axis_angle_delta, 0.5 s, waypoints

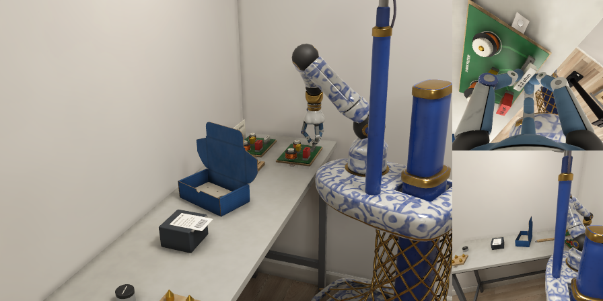R 413 -136 903, 0 0 -100, -92 -39 1, 7, tips 0 -16 145, 3 8 143, -6 7 142. Base. Camera -850 1481 1691, 70 -61 -37, -67 -74 -6

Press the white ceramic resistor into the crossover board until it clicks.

position: 0.2 -0.3 -1.3; rotation: 0.06 -0.05 1.00 3.6; gripper: 3.7; thumb: 0.0 3.4 -2.5; index: -3.2 -2.5 -3.8; middle: 3.1 -2.2 -3.3
base: 0.0 -0.1 0.0
